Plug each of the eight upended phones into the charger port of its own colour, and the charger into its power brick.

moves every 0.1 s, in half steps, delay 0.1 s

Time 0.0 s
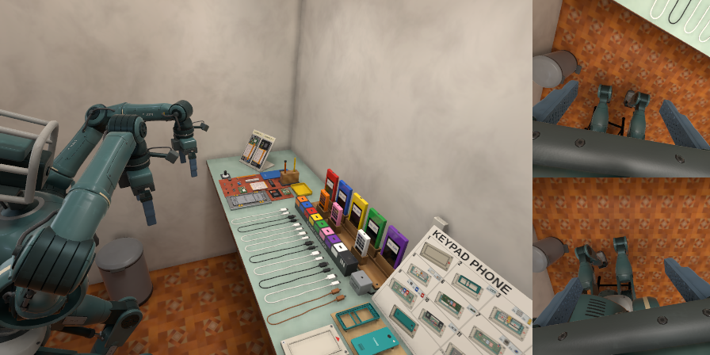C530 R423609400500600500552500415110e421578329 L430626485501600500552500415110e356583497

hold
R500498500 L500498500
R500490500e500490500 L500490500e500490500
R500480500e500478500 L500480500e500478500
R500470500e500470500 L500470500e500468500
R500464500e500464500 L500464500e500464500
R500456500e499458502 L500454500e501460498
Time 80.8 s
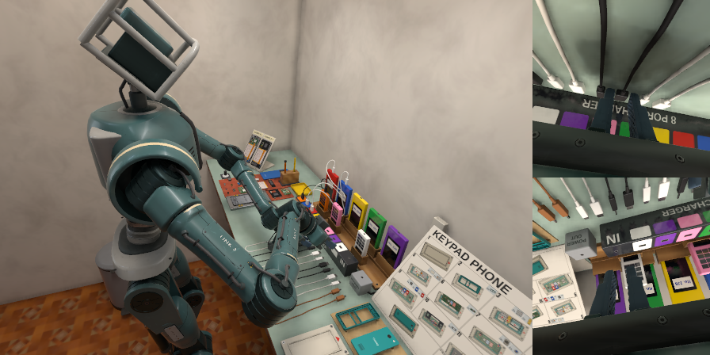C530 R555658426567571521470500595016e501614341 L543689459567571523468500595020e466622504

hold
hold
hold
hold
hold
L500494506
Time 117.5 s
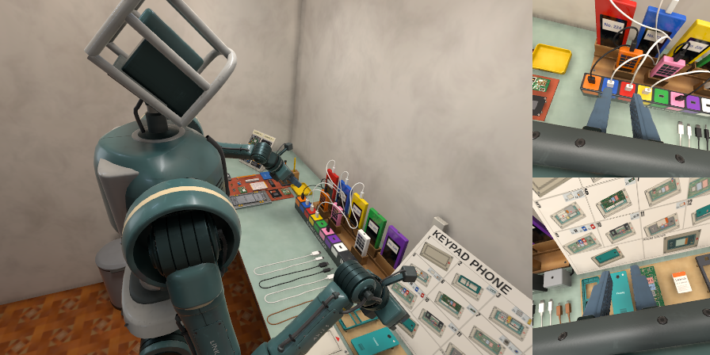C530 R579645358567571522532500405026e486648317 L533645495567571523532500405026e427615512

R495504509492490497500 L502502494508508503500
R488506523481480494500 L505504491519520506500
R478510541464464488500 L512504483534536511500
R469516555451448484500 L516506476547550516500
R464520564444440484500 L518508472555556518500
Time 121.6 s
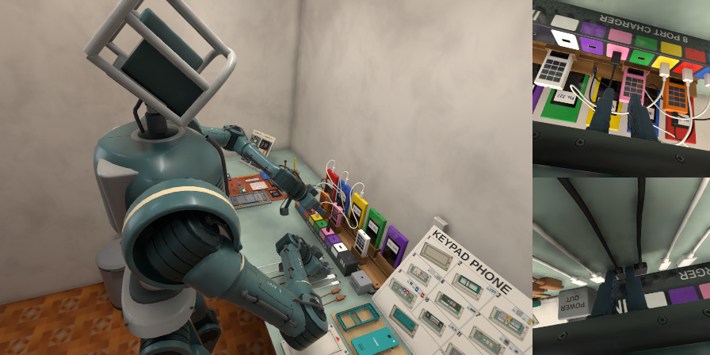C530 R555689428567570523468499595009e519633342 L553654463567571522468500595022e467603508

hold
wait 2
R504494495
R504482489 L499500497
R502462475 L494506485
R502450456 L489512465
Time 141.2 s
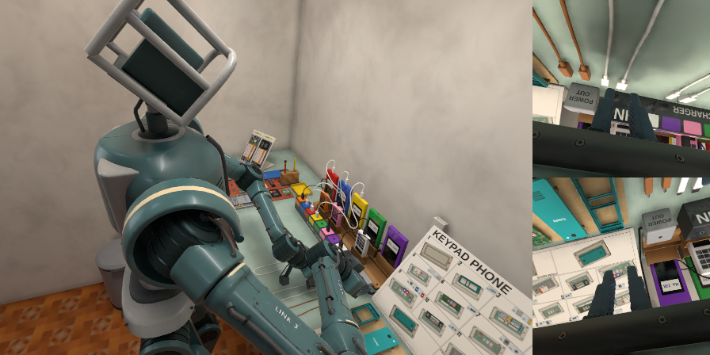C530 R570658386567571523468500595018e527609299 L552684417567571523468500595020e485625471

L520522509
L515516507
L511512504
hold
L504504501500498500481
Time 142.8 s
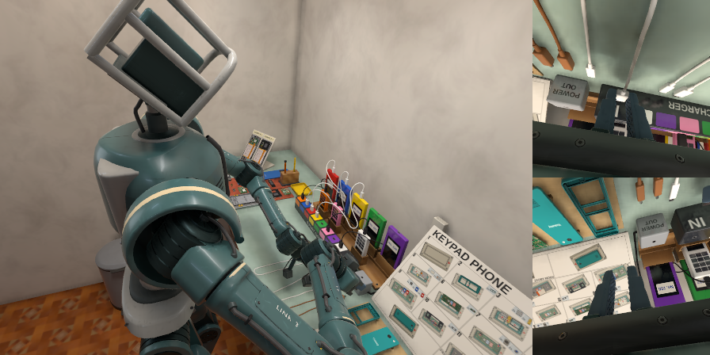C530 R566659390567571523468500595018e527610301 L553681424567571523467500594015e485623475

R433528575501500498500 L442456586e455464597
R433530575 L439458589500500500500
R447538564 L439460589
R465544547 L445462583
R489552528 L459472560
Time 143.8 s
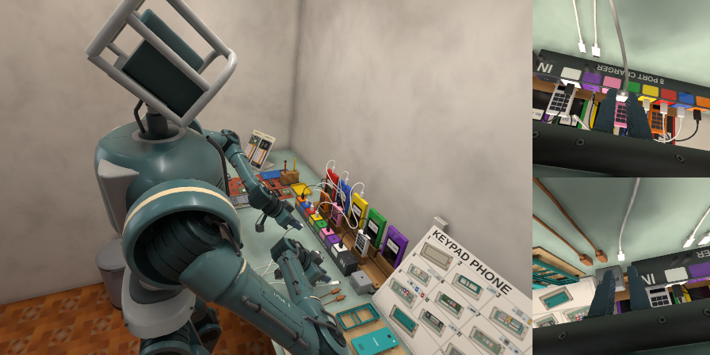C530 R551679411567570523468500595018e524628325 L532666455567571523467500594015e462608508

hold
hold
R509510505500504500500
R518522508500510500500
R524530510500512500500
R528534510500514500500
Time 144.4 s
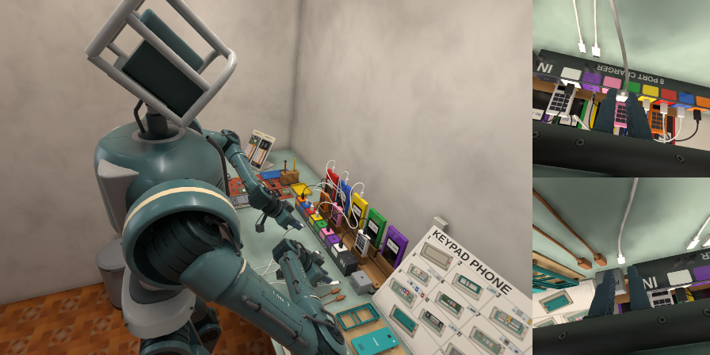C530 R554683412568571519473500596018e523629329 L532666455567571523467500594015e462608508

R525530508500510500500
R519522506500504500500
R516516503
R512512502
R506506502
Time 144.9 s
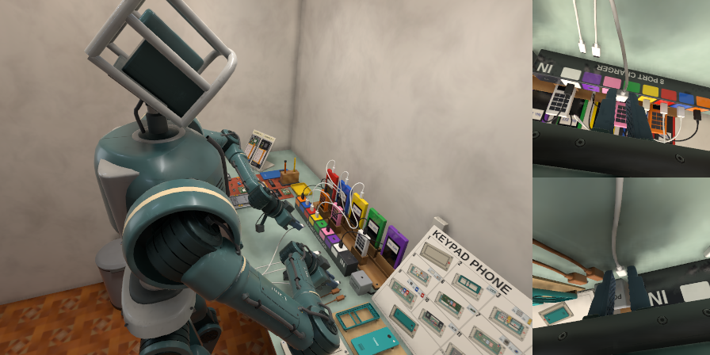C530 R560689414569571515478500598018e522631333 L532666455567571523467500594015e462608508

R504504501500500500483
hold
hold
hold
hold
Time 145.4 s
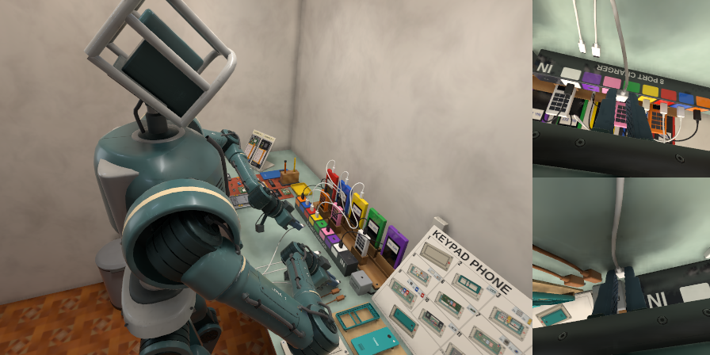C530 R560689415569570516478499598011e522631333 L532666455567571523467500594015e462608508

hold
R502486494 L511486497
R506462489 L525470496
R509428484502502501500 L544446494497500501500
R513404479506506502500 L558428492494496498500
R518398472520522504500 L558426490483482494500
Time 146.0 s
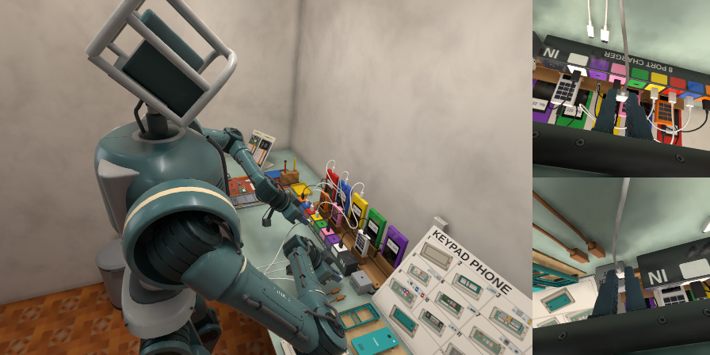C530 R562675411569571516480497598011e526626328 L541655454567571522466502594015e468604507

R518404470535536508500 L550436489470468490500
R518412472551550511500 L540448492459454484500
R519416475561560514500 L534456494449444481500
R519418475563564515500 L531462496443440481500
R517420474563564515500e491506491 L531462496444438479500
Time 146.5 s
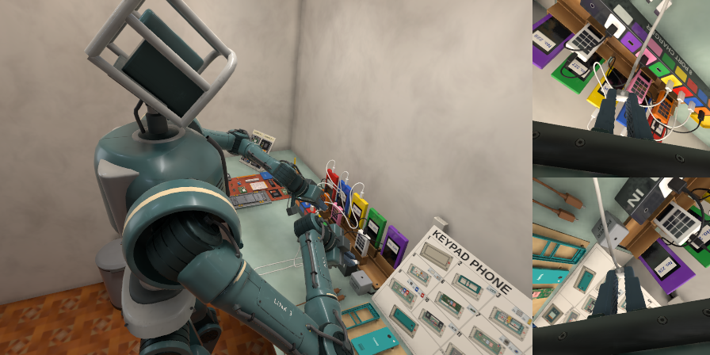C530 R566652404568571517523457587011e525625321 L551641452566571523436538567015e473605503

R516420476563564515500 L529464495444438479500
R520420479563564515500 L525472494444440479500
R523424495562562516500 L516492495443440481500
R528426511562562516500 L506514494443438481500
R533428528564564517500 L496532492444438479500
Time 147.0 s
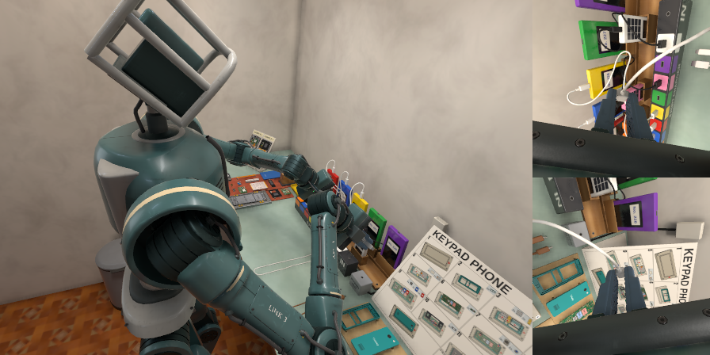C530 R571630400568571519568430522011e523628323 L557635451566571522428569494015e475614496

R534430539564564517500 L490544492444440479500e471556473
R534432543562564516500 L487548494442440478500
R537432542562564516500 L488548492441438480500
R537430542562564516500 L488548492443438481500
R535432541561562518500 L488548492444440479500
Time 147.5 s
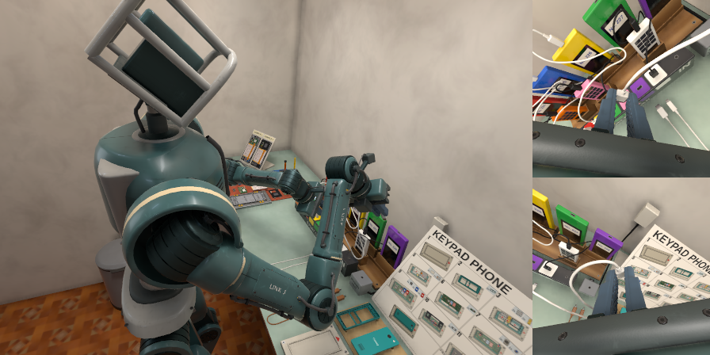C530 R582609412567571521563459434011e524626353 L554649448567571523472552419015e465633485

R533440540558560517500 L488548492444440479500
R534454537552554515500 L490546492443440481500
R533486528537536510500 L497544495449446483500
R530522518522520505500 L507540498458456486500
R530548512 L523534506473472491500
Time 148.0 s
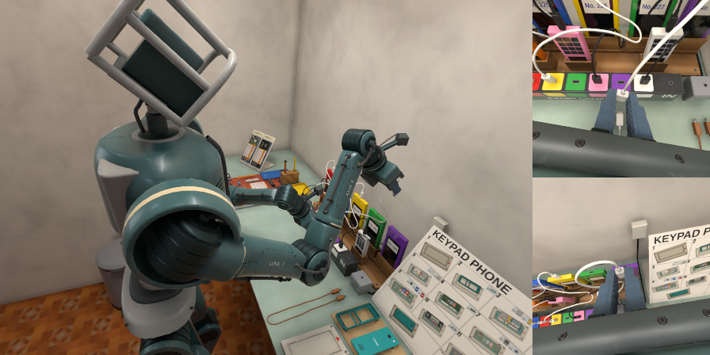C530 R590601420567571523534498406011e523619368 L553660447567571523522510403015e456643474

R530560510503502499500 L538526513487486494500e514498490
R528566510 L536516512
R528566510 L525508508
R527566509 L511504504
R527564509
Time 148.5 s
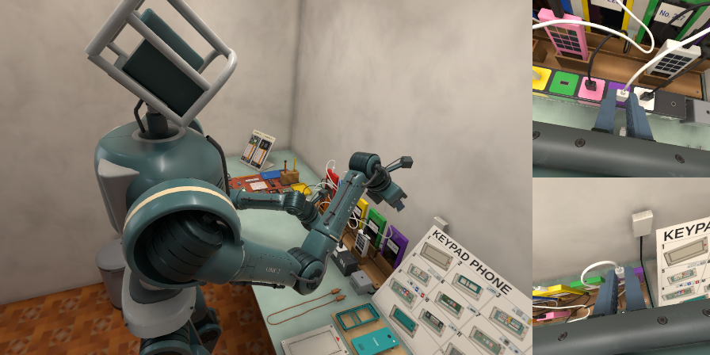C530 R599619423567571523531501405011e520625366 L561666450567570523532500405015e458644470

R527564509
R525558508
R519542506
R511526504
R504512501
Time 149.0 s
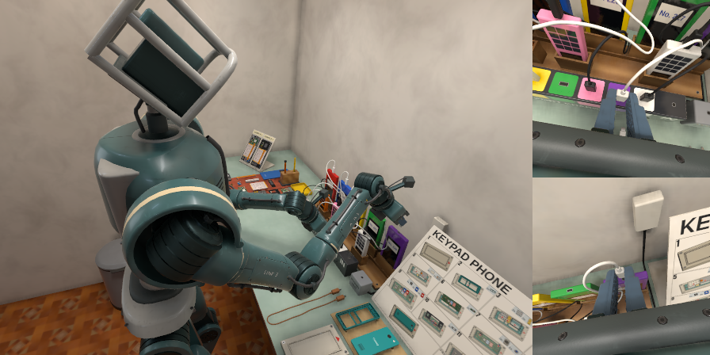C530 R605633425567571523531501405011e519626365 L561666450567570523532500405015e458644470

R500504500
hold
hold
L502510501498498499500
L506520502496498499500
L511518504499498497500
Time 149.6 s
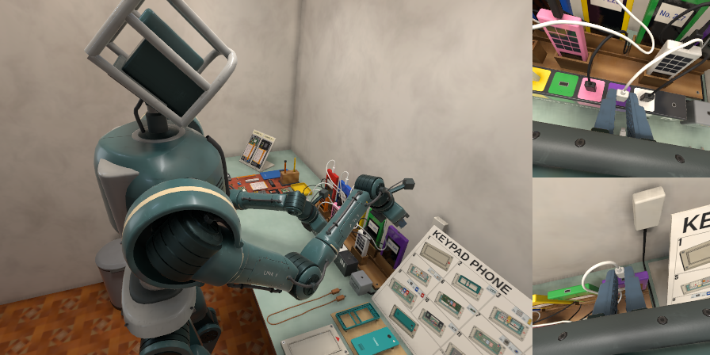C530 R605633425567571523531501405011e518626365 L561666450567570523532500405015e458644470

L515512507499498497500
L513508504
L508508503
L502510501499500502500
L497516501499500504500
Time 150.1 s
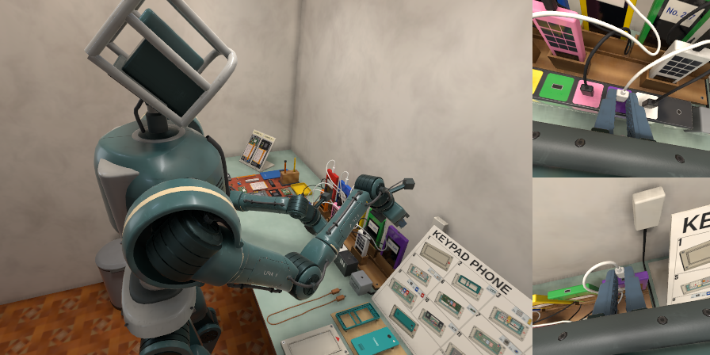C530 R605633425567571523531501405011e519626365 L564670451568570523533498406015e459644469

L494522500500500506500
L492530499499500508500
L489536501499498510500
L487536500498498512500
L485542499497498514500
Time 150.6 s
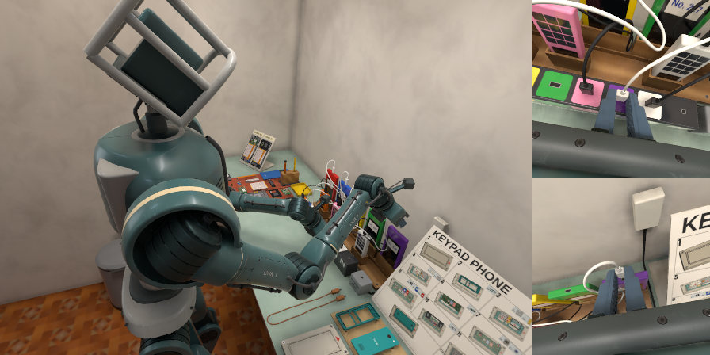C530 R605633425567570523532501405011e518626365 L564672451567570523534499406015e459644468

L485544501
L492526499497500508500
L498508499500502500500
L499504497
hold
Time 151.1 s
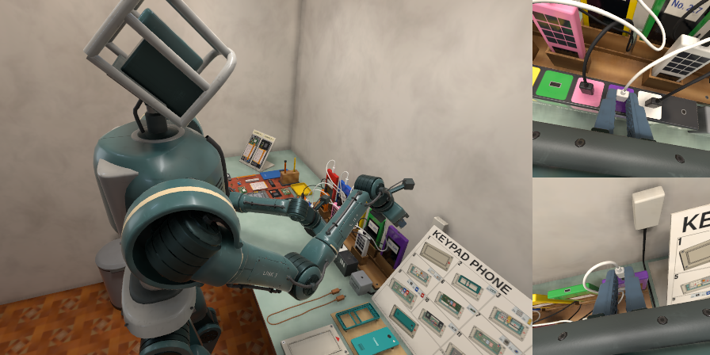C530 R605634425567571523532501405011e518627365 L564672451568569523533499406015e458645468

L498502499
hold
L498502499500500500511
hold
hold
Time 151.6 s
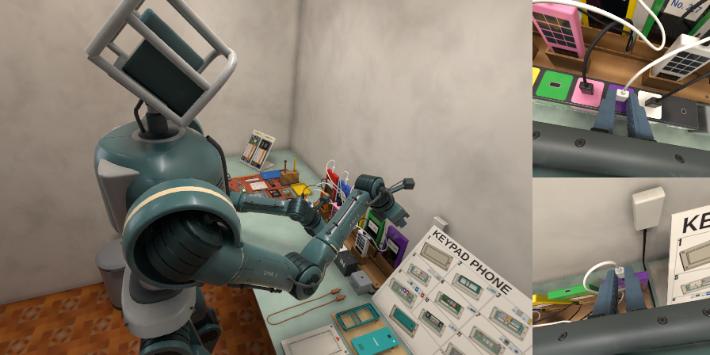C530 R605633425567571523531501405011e519626365 L564673451568570523533499406024e458645468

L502500501
L500498500
L492490497
L483480494
L474466489
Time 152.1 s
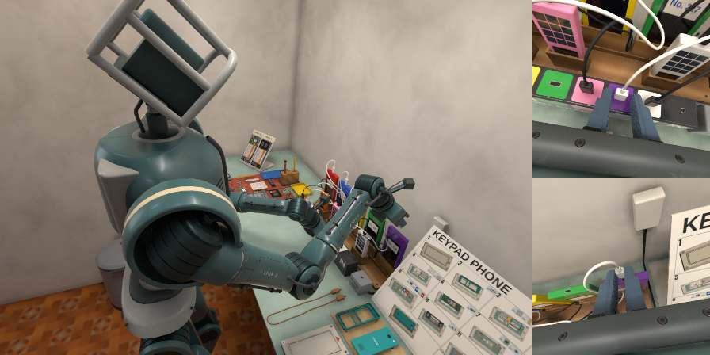C530 R605633425567571523532501405011e518626365 L563671450568570523533499406026e457645468

L466458489e488500511
L472462490
L479474493
L489486494
hold
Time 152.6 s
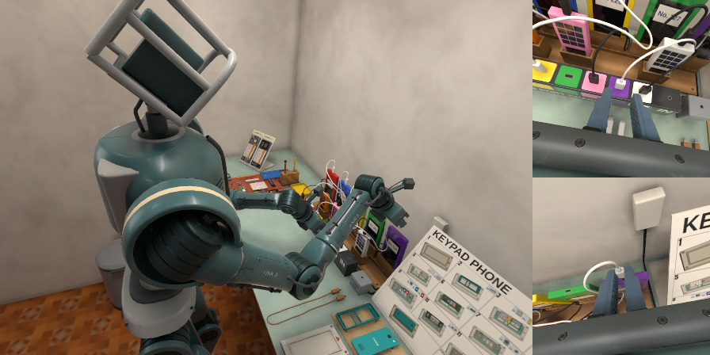C530 R605633425567571523532501405011e518626365 L556662448568570523533499406026e455645470

hold
hold
R500510500
R502520501502500501500
R503522499
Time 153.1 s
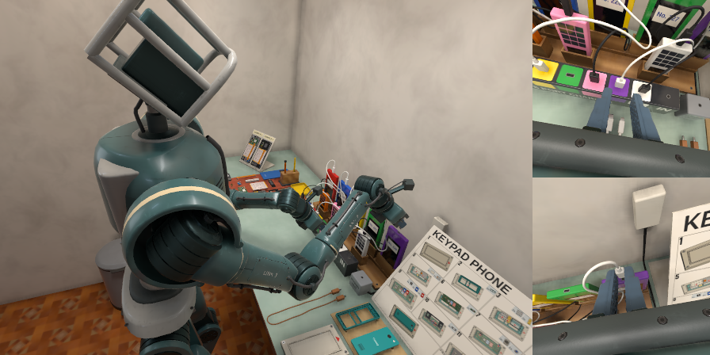C530 R605635426567571523531501405011e518627365 L555662448568570523533499406026e455645470

R501516498
R498512499
R500512500
R498518499499500504500
R497526497498500506500
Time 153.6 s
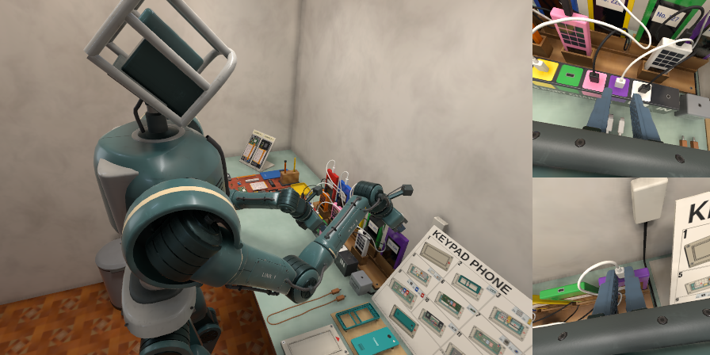C530 R605638425567570524532502405011e517628364 L555662448568570523533499406026e455645470

R497532497497500508500
R497538495495500509500
R496544494494500513500
R496546494
R501524498498500506500
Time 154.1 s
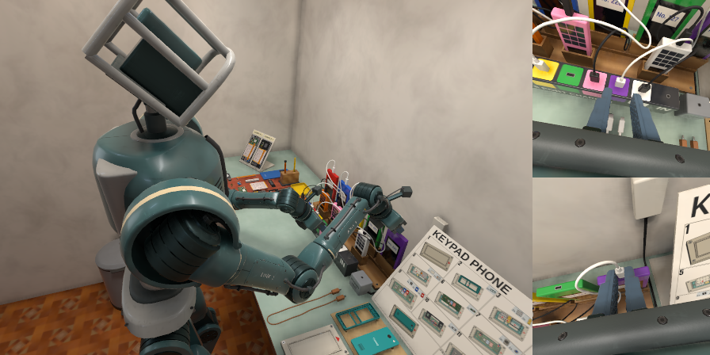C530 R605640425566571524532502405011e517628364 L555662448568570523533499406026e455645470

R502506501500500500500
R504502501500500500500
hold
hold
hold
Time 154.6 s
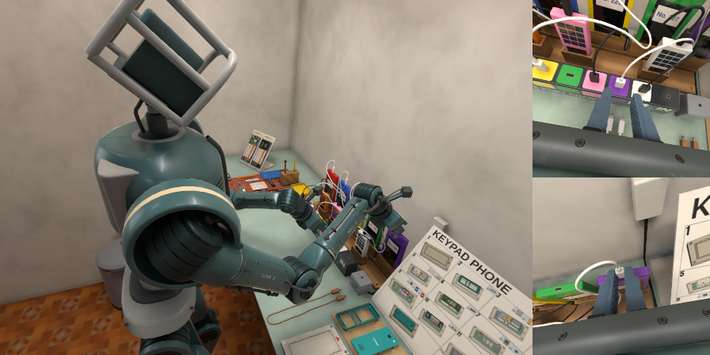C530 R605640425567570524532502405011e517629364 L555662448568570523533499406026e455645470

R500502500500500500515
hold
hold
hold
R500496500 L499500502
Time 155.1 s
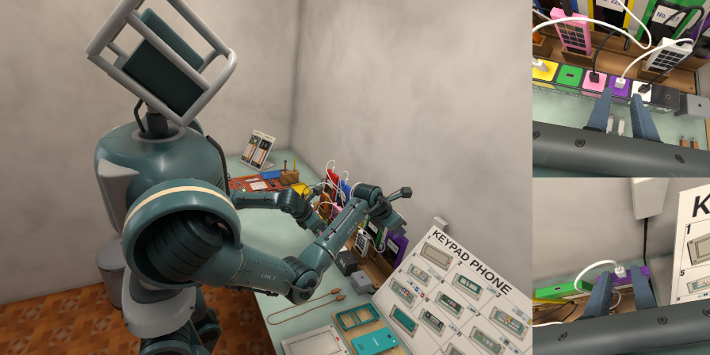C530 R605640425567570524532502405026e517629364 L555662448568570523533499406026e455645470

R494490498 L495492503
R487482496 L486482504
R474468489 L474468508
R463456485496496499500 L466456514502502501496
R450460479487486496500 L466456518509508503500
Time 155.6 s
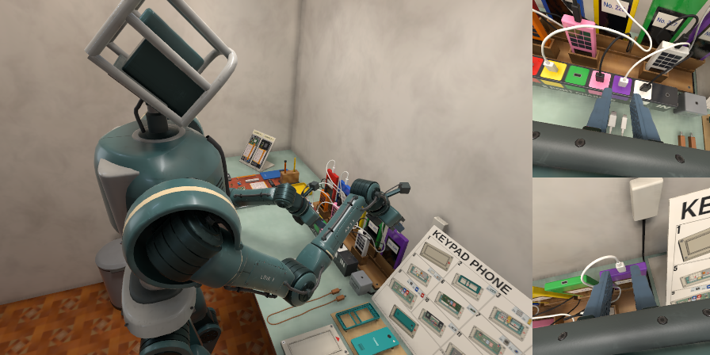C530 R601634424567570524532501405026e516630363 L551657449568570523533499406026e453645471

R440472472473472491500 L475464519519520506500
R432484465458456486500 L487480521534536511500
R425496460447444482490e504520423 L494496523549550518500
R420500456441440480500 L500502525556556521500
R420502456439438482500 L502504526557558519500
